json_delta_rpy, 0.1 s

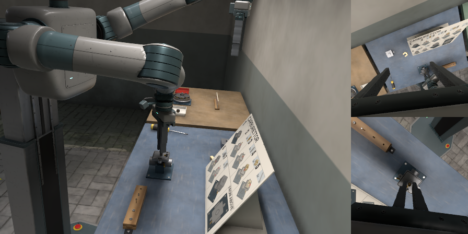R 422 83 107, 0 0 -100, -64 77 0, 17. L 651 208 501, 0 0 -100, 0 -100 0, 128. Base. Camera 743 -910 660, -25 90 -37, 96 29 6

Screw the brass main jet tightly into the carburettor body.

{"right": {"rotation": {"roll": 0.0, "pitch": 0.0, "yaw": 11.4}}}
